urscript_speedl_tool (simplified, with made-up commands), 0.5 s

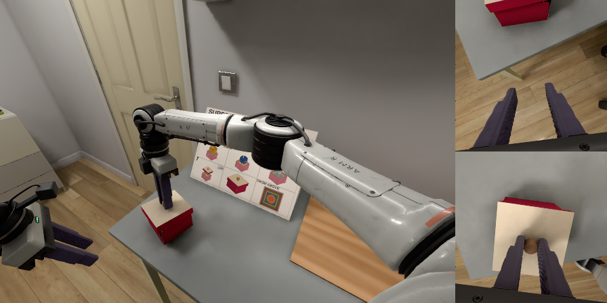R -186 442 384, 0 99 -13, 67 -10 -74, 21. L -342 458 243, 25 94 23, 68 0 -73, 44. Base. Camera 550, 0 56 83, 100 0 0

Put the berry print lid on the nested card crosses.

right: speedl(in_tool([-0.005, 0.005, 0.019, 0.17, 0.16, 0.00]), a=5)
right: rq_move(216)
left: speedl(in_tool([0.000, 0.000, 0.000, 0.00, 0.00, 0.00]), a=5)
left: rq_move(168)
set_base([0.000, 0.000, 0.000])
